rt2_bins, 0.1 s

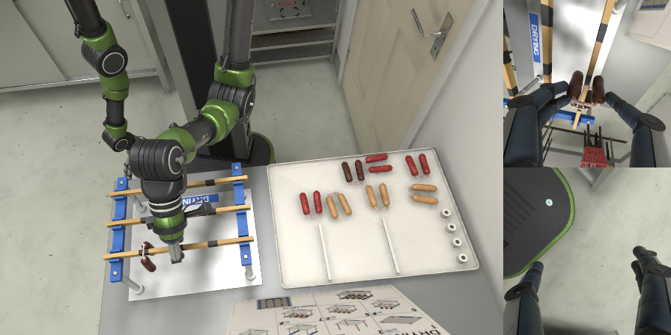R 146 -272 482, 14 -10 -99, 81 -57 17, 126, tips 0 -75 146, 12 74 147, -12 74 147. L 606 121 1032, 3 -16 -99, 91 41 -4, 51, tips 0 35 145, 12 -35 146, -12 -33 147. Base. Camera 845 383 1820, -48 -13 -87, -16 98 -6

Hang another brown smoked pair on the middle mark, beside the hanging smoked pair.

0 128 128 128 128 128 128 0 128 128 128 128 128 128 128 128 128 128 128 119 128 128 128 158 128 128 128 128 128 128 128 128 128 128 128 128
